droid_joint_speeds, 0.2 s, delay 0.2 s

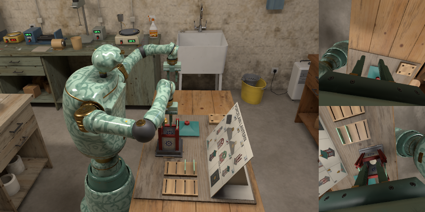R joints 107 27 -83 112 140 -120 33, 418 -73 1043, 1 1 -100, -100 -6 -1, 25. L joints 120 79 -92 117 150 -132 2, 393 387 1064, -1 1 -100, 100 6 -1, 39. Torso joints 289. Base. Camera 581 -1159 1839, -15 83 -53, 99 15 -4

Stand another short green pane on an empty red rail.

[-0.31, 0.29, 0.15, -0.46, -0.27, -0.11, -0.73, 0.77, 0.00, -0.01, 0.00, 0.00, 0.00, 0.00, 0.01, 0.65, 0.000, 0.000, 0.000, 0.00]
